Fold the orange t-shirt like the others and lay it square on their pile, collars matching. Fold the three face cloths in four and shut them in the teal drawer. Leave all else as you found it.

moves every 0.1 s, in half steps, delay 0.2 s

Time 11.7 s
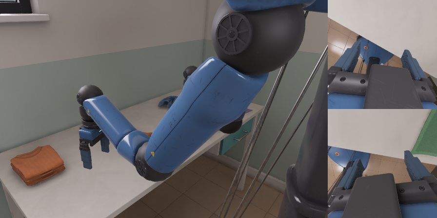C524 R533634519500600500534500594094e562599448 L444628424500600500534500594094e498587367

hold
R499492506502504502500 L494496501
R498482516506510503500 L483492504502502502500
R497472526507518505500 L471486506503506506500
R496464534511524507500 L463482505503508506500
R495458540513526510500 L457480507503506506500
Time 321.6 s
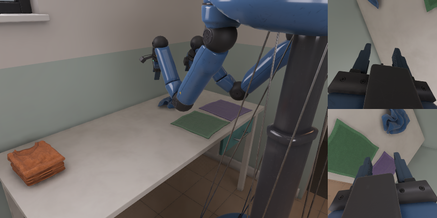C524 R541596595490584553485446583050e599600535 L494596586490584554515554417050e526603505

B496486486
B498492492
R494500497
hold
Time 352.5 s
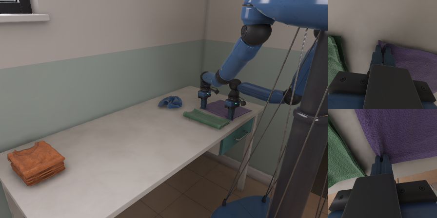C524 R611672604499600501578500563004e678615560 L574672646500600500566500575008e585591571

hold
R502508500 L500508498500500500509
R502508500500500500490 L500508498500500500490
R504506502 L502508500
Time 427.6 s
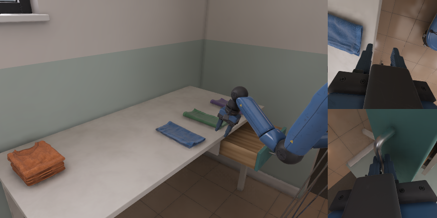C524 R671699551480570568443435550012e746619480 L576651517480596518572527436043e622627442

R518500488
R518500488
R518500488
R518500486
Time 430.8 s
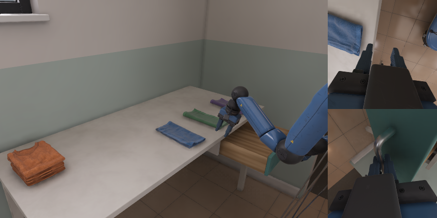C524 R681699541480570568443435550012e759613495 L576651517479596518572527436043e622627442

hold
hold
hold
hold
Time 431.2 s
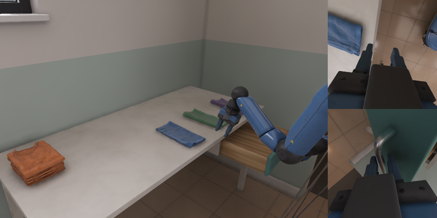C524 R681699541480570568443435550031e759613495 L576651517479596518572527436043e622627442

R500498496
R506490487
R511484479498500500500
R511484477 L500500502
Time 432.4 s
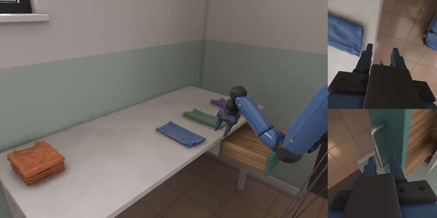C524 R683684534476579556439442554032e769605495 L575651518480596518572527436043e621627443

R486456500486494500500 L493502505500500498500
R474444501482492500503 L491502509498500498500
R455438504480490500500 L488504515498500498500
R439436506476488499505 L486506518498498498500
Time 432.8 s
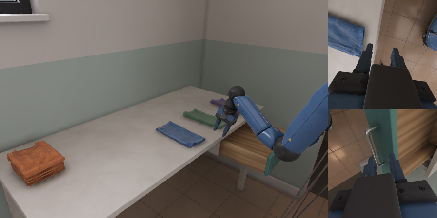C524 R681675535473584547437447557032e758603461 L574651519481597517573525436043e620626445

R428444509476490499500 L485504520498498498500
R426458511480492498500 L486504518498500498500
R426466511484494496500 L486504514496500498500
R426472511489498495500 L486504512498500498500
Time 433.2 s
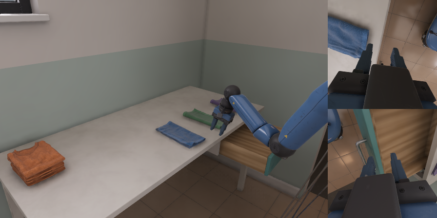C524 R667662537470590531433457560037e745613463 L570652523483597515573523436043e618624449

R424476515493500493500 L486504512498500498500
R419480516495500493503 L486504514498500498500
R415482518495500493500 L488504515498500498500
R413484519493500493500 L488502513498500498500
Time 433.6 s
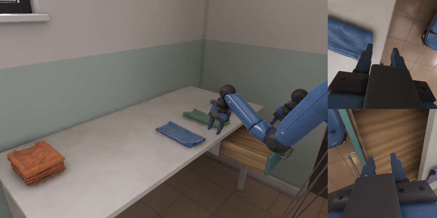C524 R650656540474594523430465562037e731626482 L567653526484598513574520436043e615622453

R413486519493500493500 L488504513498500498500
R415488520495500493500 L488504513498500498500
R415492522495500493500 L490502513498500498500
R417496522495500493500 L488502513498500498500
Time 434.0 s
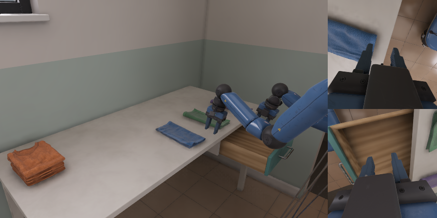C524 R631653544479596519428472564040e709631498 L565655530486598512574518435043e612620456

R419498522495498495500 L488504515498498498500
R419502520495498495500 L488504515498498498500
R417504522495500495500 L486502514498500498500
R419504522495500495500 L486504512498500498500
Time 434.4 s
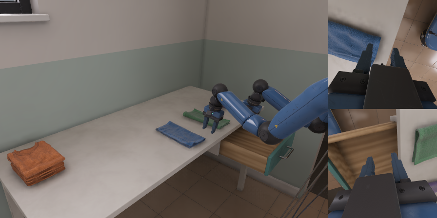C524 R612653550484598514426479564040e689630508 L562655533488599510575516436043e610617460

R419508522497498496500 L486504514498500498500
R419510522497498496503 L488504515498500498500
R420512524495500495500 L488502515498500498500
R420516524495500495500 L488504515498500498500
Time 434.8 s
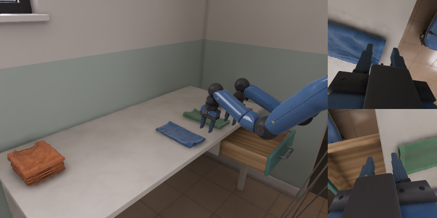C524 R593655555488599510425484564040e671624516 L559656536490599508575513435043e607614464

R431514522497498496500 L488502513500500498500
R450512516 L491502509500500498500
R473506507500500500500 L495500505
R492502501
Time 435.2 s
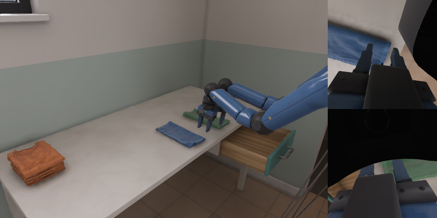C524 R577658560493600507424490564043e655613523 L556657539492599507576511435043e604611467

hold
hold
hold
B502502499
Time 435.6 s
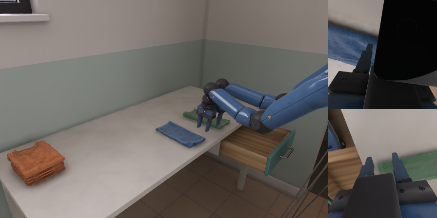C524 R575658561493600507424490564043e652611524 L556657540492599507576511435043e603610468

L500500500 B507509497
B514517495
B520525493
B524530491
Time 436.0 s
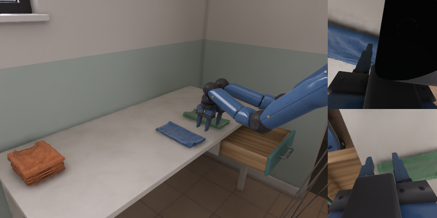C524 R574658561492599507425490565043e650611524 L554657540491599507575511435043e601610468

B527534489
B528535489
B527533490
R502498500 B524529491
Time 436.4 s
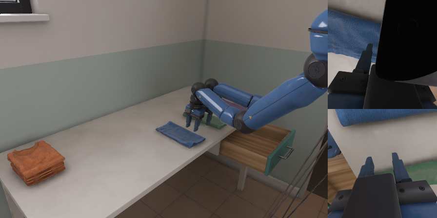C524 R558659561493599507427490567043e636611522 L539658540492599508573511433043e586610467

B520525492
B515518494
B509510496
hold
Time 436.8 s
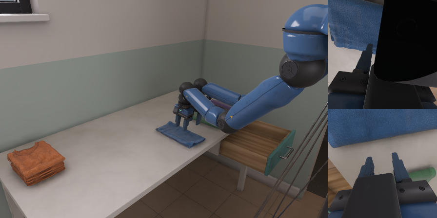C524 R545659561493600507428490569043e621611520 L525658541493599508571511431043e569610467

hold
L506496501
hold
hold
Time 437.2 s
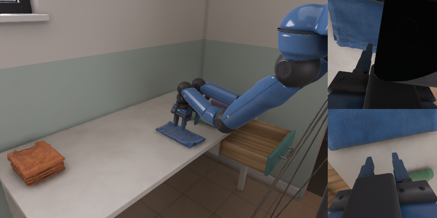C524 R544658562493599507429490569043e618611520 L524657542492599508571511430043e566610467

hold
hold
hold
hold
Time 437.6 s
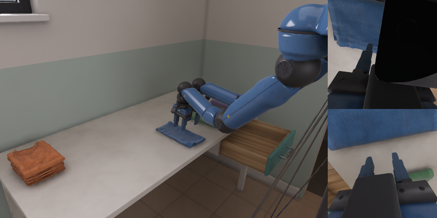C524 R544659562493600507429490569043e618611520 L524658542492599508571511431043e566610467

R494502497 L494502497498500500500
R483506494498502498500 L484508496498502498500
R475512491497502496500 L476514495497502496500
R473516491495502495500 L475520493495502495500
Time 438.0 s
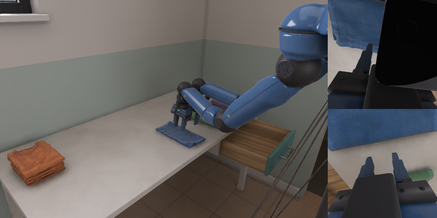C524 R543659561493600507429490570043e618610520 L523658542493599507571510430043e566609468

R475518491494504497500 L477522493495504495500
R479518491496504498500 L481522494495504495500
R485522492497502496500 L485524494495502495500
R489524495497500496500 L487524494497500496500
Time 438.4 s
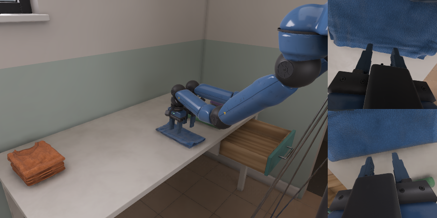C524 R537663559496600503430495572043e612605522 L518663540497600503569505428043e562606470

R490522497496500498500 L491522495496500498500
R494516497496500498500 L496516498
hold
L500500498
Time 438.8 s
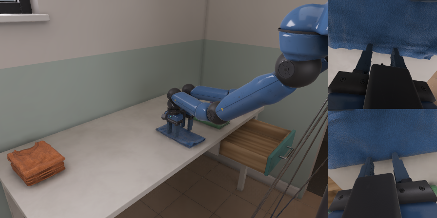C524 R535668558500600500431500572043e607599523 L515668539500600500569500428043e558602472

R502500498
hold
hold
hold
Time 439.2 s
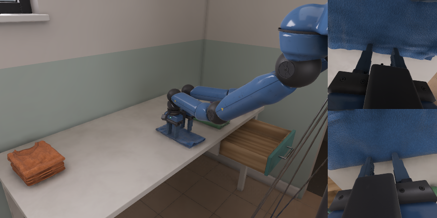C524 R535669558500600500431500572043e606598524 L515668539499600500569501428043e558602472

R498500500 L500500500
L500500500
R498498500500500500497
hold
hold
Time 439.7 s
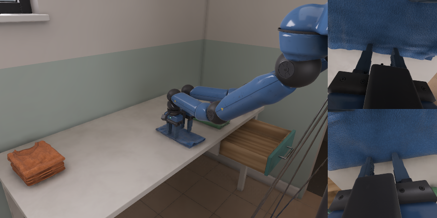C524 R535669558500600500431500572043e606598524 L515669539499600500569500428043e558602472

R502500498500500500496
hold
R500500500500500500503
R500498500
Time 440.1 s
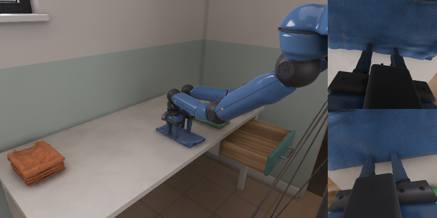C524 R535669558500600500431500572039e606598524 L515669539499600500569500428043e558602472

hold
hold
R500500500 L500502500
R500508500 L500508500
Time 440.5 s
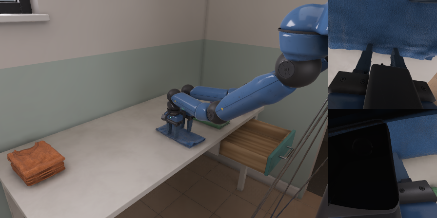C524 R535668558500600500431500572042e606598524 L515668539499600500569500428043e558602472

R500514500 L500512500
R500512500 L500512500
R500508500 L500508500
L500504498500500500497
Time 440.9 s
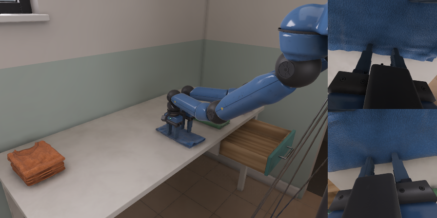C524 R535670558500600500431500572042e605597524 L515670539499600500569500428043e558602472

R500502500500500500495 L500504498500500500494
hold
L500504500
R500504500 L500506500
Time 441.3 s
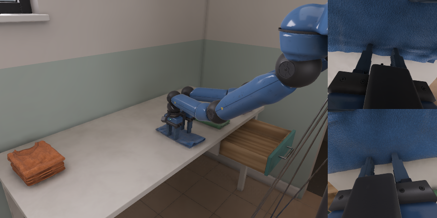C524 R535671558500600500431500572042e605597524 L515671539499600500569500428038e558601472

L500506500
R500504500
R500506500500500500496 L500506500500500500496
R500506500 L500508500
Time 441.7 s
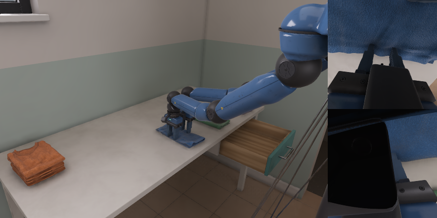C524 R535671558500600500431500572037e605597524 L515672539499600500569501428037e558601473

hold
R500506500
R500508500500500500495 L500508500500500498495
hold
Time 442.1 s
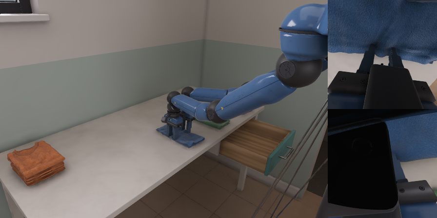C524 R535672558500600500431500572033e605597524 L515672539499600500569501428033e558601473

R500508500500500500496 L500508500498500500496
hold
R502506500500500498495 L500506500500500500495
hold
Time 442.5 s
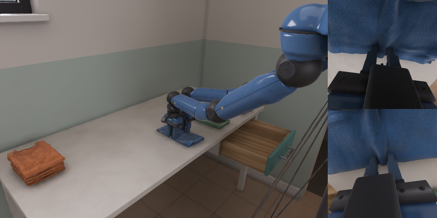C524 R534672558499600500431499572025e605597524 L515672539500600500569500428025e558601473

R500508500500500500496 L500508498500500500495
hold
R502506500498500498494 L500508498498500500495
hold
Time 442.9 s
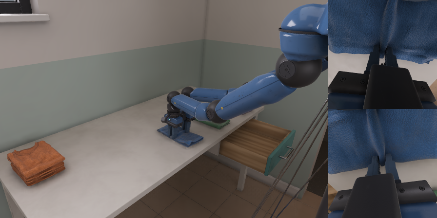C524 R534672558499600501431499572017e605597524 L515672539499600501569501428016e558601473

R500508500500500500496 L498510500498500498496
hold
R502506500500500498496 L500508498500500500494
L500508498500500500494
